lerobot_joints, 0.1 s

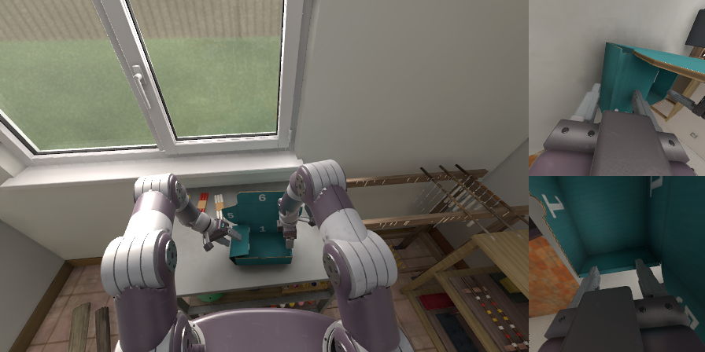R joints -15 44 19 95 -11 23 -66, 446 -103 87, 0 -8 -100, 100 3 0, 66. L joints 11 45 35 83 60 43 -64, 441 133 75, 1 -60 -80, 3 -80 60, 58. Torso joints 792. Base. Camera 21 1 853, 72 0 -69, 0 -100 0
{"right_j1.pos": -14.9, "right_j2.pos": 44.4, "right_j3.pos": 19.2, "right_j4.pos": 94.8, "right_j5.pos": -11.4, "right_j6.pos": 23.1, "right_j7.pos": -66.4, "right_grip.pos": 70, "left_j1.pos": 11.5, "left_j2.pos": 44.7, "left_j3.pos": 35.0, "left_j4.pos": 83.2, "left_j5.pos": 60.2, "left_j6.pos": 42.7, "left_j7.pos": -64.2, "left_grip.pos": 61, "t1.pos": 792.4, "forward.pos": 0.0, "left.pos": 0.0, "turn_left.pos": 0.0}

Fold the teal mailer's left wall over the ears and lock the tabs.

{"right_j1.pos": -14.6, "right_j2.pos": 46.0, "right_j3.pos": 19.4, "right_j4.pos": 93.9, "right_j5.pos": -10.5, "right_j6.pos": 22.5, "right_j7.pos": -67.2, "right_grip.pos": 70, "left_j1.pos": 6.0, "left_j2.pos": 42.9, "left_j3.pos": 35.5, "left_j4.pos": 84.7, "left_j5.pos": 62.1, "left_j6.pos": 37.6, "left_j7.pos": -61.3, "left_grip.pos": 61, "t1.pos": 791.4, "forward.pos": 0.0, "left.pos": 0.0, "turn_left.pos": 0.0}
